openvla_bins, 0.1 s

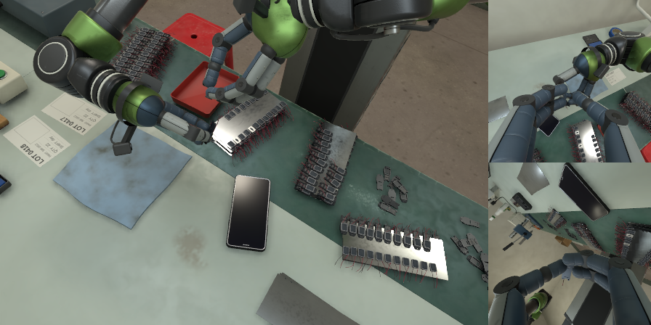R -58 -42 552, 82 37 43, -35 -28 90, 0, tips 0 -12 130, 12 0 126, -12 10 130. L -37 -106 461, -68 58 45, -44 -81 38, 7, tips 0 13 146, 12 -11 146, -12 -12 146. Camera 621, 9 -54 -84

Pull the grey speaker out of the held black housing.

128 128 128 128 128 128 0 128 128 128 128 128 128 128 129 129 128 128 128 128 128 128 15 128 128 128 128 128 128 128 128 128
